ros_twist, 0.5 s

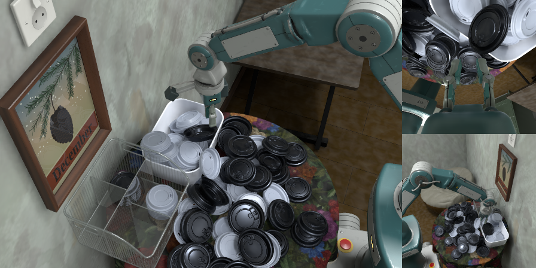R 549 -130 180, -6 11 -99, 44 -89 -12, 22. Base. Camera 427 650 1121, 11 -61 -79, -98 -18 -1

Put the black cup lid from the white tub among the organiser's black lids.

twist: {linear: {x: 0.022, y: 0.016, z: -0.057}, angular: {x: 0.02, y: -0.01, z: -0.03}}
gripper: {position: 0.022}
cmd_vel: {linear: {x: 0.000, y: 0.000}, angular: {z: 0.000}}
